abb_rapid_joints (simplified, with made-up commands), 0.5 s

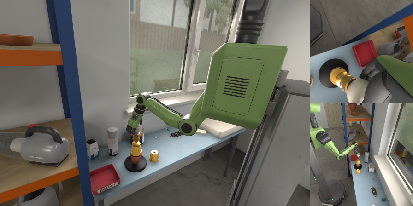R joints 18 -4 94 -95 -92, 527 -163 299, 26 -54 -80, 14 84 -53, 63, tips 15 8 125, 21 86 125, 4 85 126, -13 86 122. Torso joints 937. Base. Camera 55 555 812, 42 -83 -36, -88 -47 7
MoveAbsJ [17.8,-4.1,94.0,-94.7,-91.7], v10, fine, tool0;
g_MoveTo 62.7;
Set_thumb [14.9,7.8,124.5];
Set_index [20.9,85.5,125.5];
Set_middle [3.6,85.4,125.8];
Set_ring [-12.6,85.8,121.6];
Set_torso [937.3];
Set_base [0.0,0.0,0.0];

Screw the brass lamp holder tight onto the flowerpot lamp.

MoveAbsJ [20.1,-3.1,91.3,-107.3,-150.8], v150, fine, tool0;
g_MoveTo 62.4;
Set_thumb [15.0,7.9,124.6];
Set_index [20.9,85.9,125.5];
Set_middle [3.6,85.1,125.8];
Set_ring [-12.6,86.0,121.7];
